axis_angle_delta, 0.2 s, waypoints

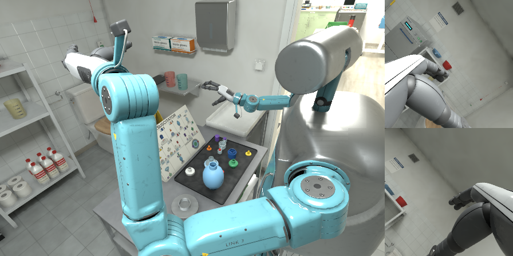R 473 -407 433, 91 -16 -38, 40 13 91, 96, tips 15 -12 123, 21 106 124, 4 106 125. L 516 190 829, 37 -92 10, -93 -37 4, 96, tips 15 12 123, 21 -106 124, 4 -106 125. Base. Camera 147 556 936, 34 -75 -57, -93 -37 -7

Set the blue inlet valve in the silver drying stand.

right position: -3.2 -3.3 -6.5; rotation: 0.90 0.10 -0.42 30.5
left position: -0.1 0.0 0.0; rotation: -0.07 0.42 0.91 0.2
base: 0.0 0.0 0.0
